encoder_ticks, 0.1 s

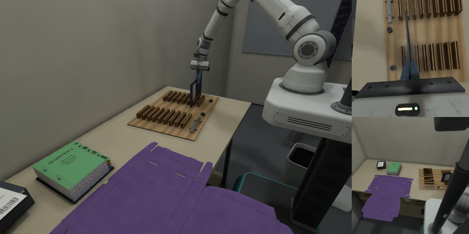R joints 19 48 98 30 50 -139, 580 -92 138, -5 42 -91, 99 12 0, 2. Torso joints 596. Base. Camera 125 904 535, 46 -73 -51, -86 -51 -3
2267,2595,3160,2388,2613,468,2,596,0,0,2048

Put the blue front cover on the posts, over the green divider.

2259,2542,3167,2369,2650,519,0,596,0,0,2048
